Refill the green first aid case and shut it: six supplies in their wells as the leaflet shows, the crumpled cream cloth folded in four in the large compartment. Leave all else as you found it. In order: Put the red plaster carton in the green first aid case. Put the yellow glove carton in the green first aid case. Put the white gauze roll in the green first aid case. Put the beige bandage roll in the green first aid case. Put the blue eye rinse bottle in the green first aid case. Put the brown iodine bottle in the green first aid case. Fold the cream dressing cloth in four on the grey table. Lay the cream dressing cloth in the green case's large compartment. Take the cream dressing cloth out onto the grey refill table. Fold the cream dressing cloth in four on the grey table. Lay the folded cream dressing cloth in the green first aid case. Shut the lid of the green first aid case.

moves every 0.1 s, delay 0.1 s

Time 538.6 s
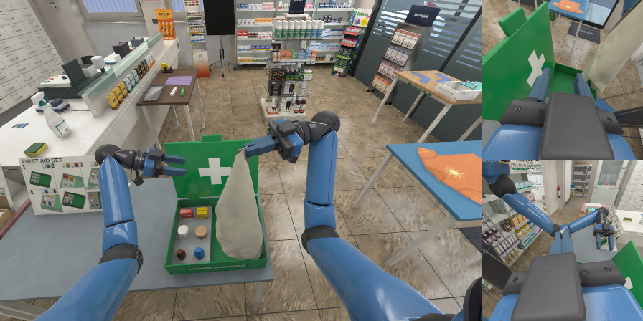C543 R499580343408509462461479590003e552635312 L445630376589541522524500403050e420637297

R500499503516499507500 L499510482500498499500
R500499503516499506500 L498510483
R500499502516499506500 L498510483500499499500
R500499502516499506500 L498510482500498499500
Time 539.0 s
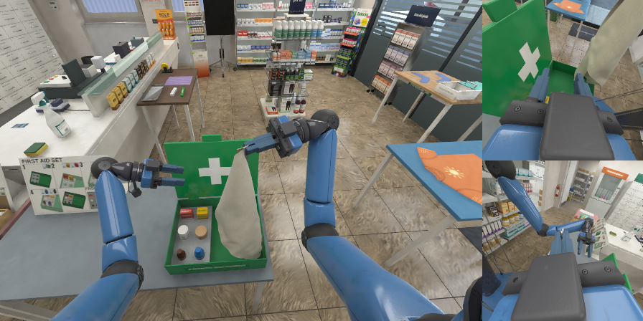C543 R499580344408509462463454581003e552635313 L444634369588540524526500403050e421644289

R500498502516498506500 L499511482500498499500
R500498502516498507500 L499510483501498499500
R500499502516499507500 L498510483
R500499503516499506500 L498510482500499499500
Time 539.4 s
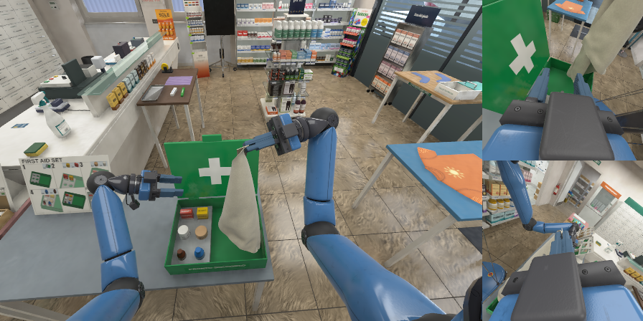C543 R499580345408508462467432566003e552634314 L444639361588538528530501404050e423649281

R500498503516499506500 L499510482500498499500
R499498502515498507500 L499510483500498499500
R500499502515498507500 L498510483500498499500
R500499503516499506500 L498510482500498499500
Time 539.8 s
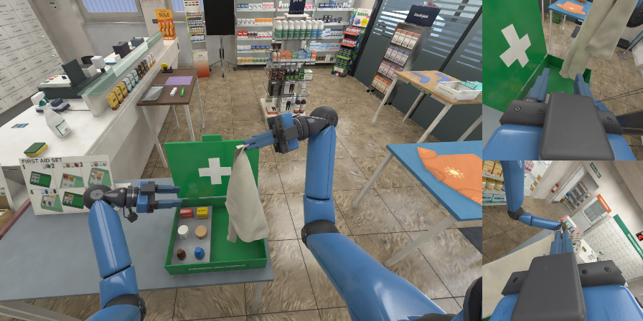C543 R499579346408508462473416547003e551633314 L443643354588537530532500405050e425654272

R500499503516499506500 L498510482500499499500
R500498502516498506500 L499510483500499499500
R500498502516498506500 L499510483500498499500
R500499502516499507500 L498510483501498499500
